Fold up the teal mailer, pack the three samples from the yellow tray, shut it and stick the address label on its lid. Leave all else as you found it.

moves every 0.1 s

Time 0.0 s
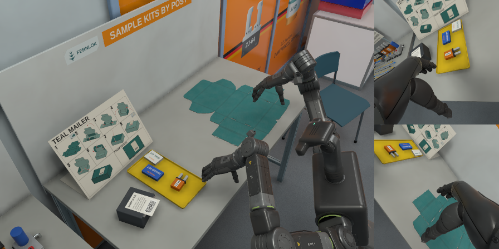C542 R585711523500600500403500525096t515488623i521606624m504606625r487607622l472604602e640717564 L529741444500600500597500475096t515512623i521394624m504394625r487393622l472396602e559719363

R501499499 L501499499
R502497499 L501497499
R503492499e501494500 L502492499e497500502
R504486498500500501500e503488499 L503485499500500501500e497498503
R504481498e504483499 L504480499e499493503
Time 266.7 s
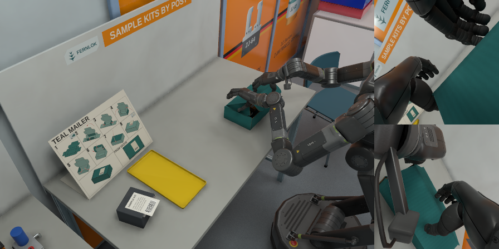C542 R595743583499597525404491527066t515506625i521588625m504587625r488587622l472589609e682732597 L557747568443579520553555436062t514492624i521414626m504415625r487414622l473412609e598743466

R501500500i500498500 L491502510492500492500t501489500i500505500m500503500e489488519
L491502509490508491500t502473496i500513499m500507499
L491503509490512490500t500499500i500501500m500502500
L491503509490512490500
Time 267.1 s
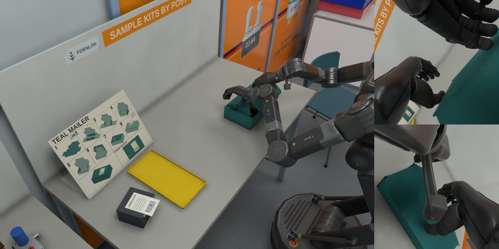C542 R595743583498597525404491527066t515506625i521587625m504587625r488587622l472589609e682732597 L554749572453588512555539426037t516474623i521424625m504420625r487418622l473416609e593738472

Ri500498501 L491504510490512490500i500495500
L492504510490512490500m500499500
L492504510490512489500t500502500
L492503510490512489500
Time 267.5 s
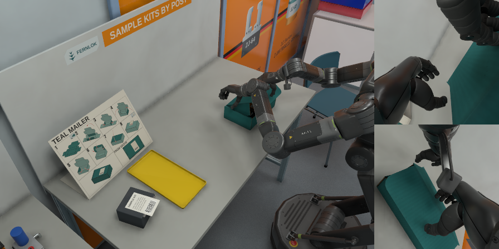C542 R595743583498597525404491527066t515506625i521587626m504587625r488587622l472589609e682732597 L550752576468595504545519413053t515487624i521419625m504419625r487418622l473416609e587730477

L492503511490512490500
L492504511490512490500
L492504510490512490500
Ri500498500 L493502508492510492500
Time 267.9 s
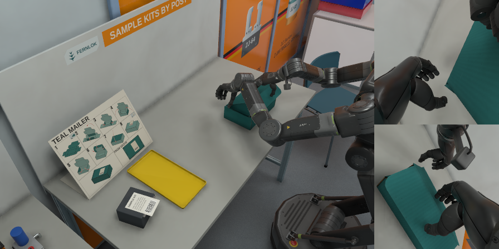C542 R595743583498597525404491527066t515506625i521587626m504587625r488587622l472589609e682732597 L547754580481598494531500405053t515487624i521419625m504419625r487418622l473416609e585721487

hold
Ri501498499
hold
hold
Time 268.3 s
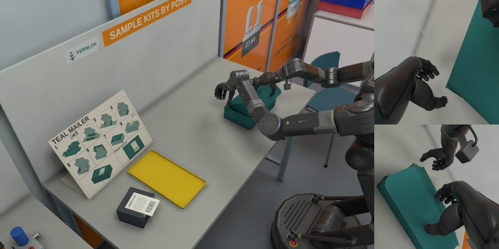C542 R595743583498597525404491527066t515506625i521587625m504587625r488587622l472589609e682732597 L547755581484598491526495404053t515487624i521419625m504419625r487418622l473416609e585719490

hold
Ri500498500
L502499500
hold
Ri500498501
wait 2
R501497501500501499500 L503508500500501500500
